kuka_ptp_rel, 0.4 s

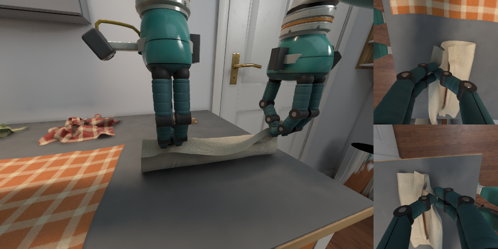R joints 69 75 -34 131 89 -102 -113, 385 -242 259, 1 -1 -100, -100 -6 -1, 0, tips 0 -7 146, 12 4 148, -12 3 147. L joints 112 35 -74 112 -88 90 104, 376 -33 267, 1 0 -100, 100 6 1, 0, tips 0 5 146, 12 -5 148, -12 -5 148. Torso joints 406. Base. Head -12 20. Camera 190 -20 352, 92 -20 -34, -21 -98 0

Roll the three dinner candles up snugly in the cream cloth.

R: PTP_REL {A1 6.24, A2 -0.55, A3 -4.67, A4 -6.63, A5 2.33, A6 0.20, A7 -3.22}
L: PTP_REL {A1 0.34, A2 0.72, A3 1.00, A4 -5.66, A5 2.14, A6 1.00, A7 -6.18}
